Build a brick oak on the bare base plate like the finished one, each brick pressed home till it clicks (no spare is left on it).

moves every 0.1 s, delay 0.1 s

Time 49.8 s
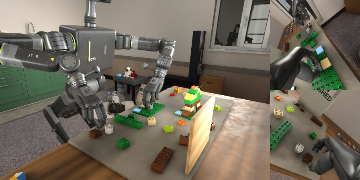C518 R463576392500600500575500434040t515519624i524574625m506575625r490540566l479539560e369509394 L518583451499600500556501583023t515473624i524435625m506435624r490457556l478458551e552520544

hold
R500504501
R500509502
R500515501
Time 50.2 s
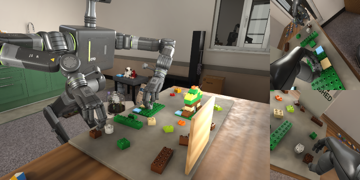C518 R463578392500600501575500434040t515519624i524574625m506575625r490540566l479539560e369509394 L518583451500600500556501583023t515473624i524435625m506435624r490457556l478458551e552520544

R501517501
R500514500
R500508500
R500503500
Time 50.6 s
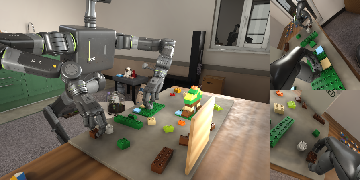C518 R463584392500600501575501434040t515519624i524575625m506575625r490540566l479539560e371510393 L518583451499600500556501583023t515473624i524435625m506435624r490457556l478458551e552520544

R501501501
hold
Rt500502500i500498500m500497500
Rt500504500i500496500m500495500
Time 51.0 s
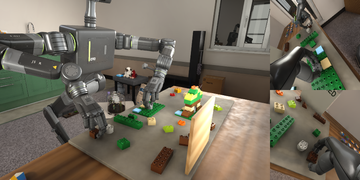C518 R463584392500600500575500434040t515519624i524574625m506574625r490540566l479539560e371510393 L518583451499600500556501583023t515473624i524435625m506435624r490457556l478458551e552520544

Ri500496500m500495500
Rt500504500i500496500m500495500
Ri500496500m500495500
Rt500503500i500496500m500495500
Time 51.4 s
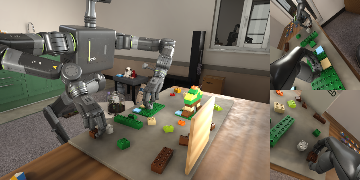C518 R463584392500600500575500434030t516523624i524569625m506568626r490540566l479539560e371510393 L518583451499600500556501583023t515473624i524435625m506435624r490457556l478458551e552520544

Rt499498500i500496500m500500499
Rt500499500i500501500m500499499
Rt501512498i499496499m500493498r500500499l500500499
Rt502526493i499490497m500487496r500500497l500500497
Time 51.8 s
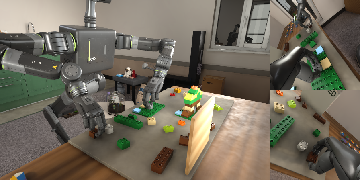C518 R463584392500600500575500434029t515523624i523567625m506566625r490540566l479539559e371510393 L518583451499600500556501583023t515473624i524435625m506435624r490457556l478458551e552520544

Rt503534488i498484495m500483493l501500497
Rr500500497
Ri498483494m499482492r500500497l501501498
Rl500500498
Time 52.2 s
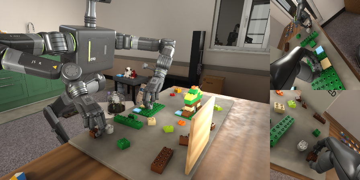C518 R463584392500600500575500434025t516526624i524566625m507566625r490540562l479540556e371510393 L518583451499600500556501583023t515473624i524435625m506435624r490457556l478458551e552520544

Ri498484495r500500497l500500498
Rr500500497l500500498
R500495501 L500505502t502482495i498510497m500507498
R500488501r500501498l500501498 L499501501t500501500i500501500m500501500
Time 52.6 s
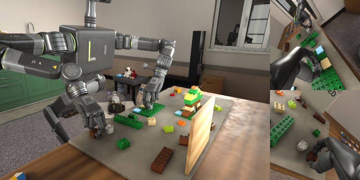C518 R463584392500600501575500434025t516525624i524566625m507566625r490540559l479540554e371510393 L518583451499600500556500583023t515473624i524435625m506434624r490457556l478458551e552520544

R505478503 L499499501i500499500m500499500
R511470508 L500498501t500501500i500498500m500498500
R522468518r500501498l500501498 L500494502t500501500i500498500m500498500
R534475528499499500500 L500488501t500502500i500497500m500497500
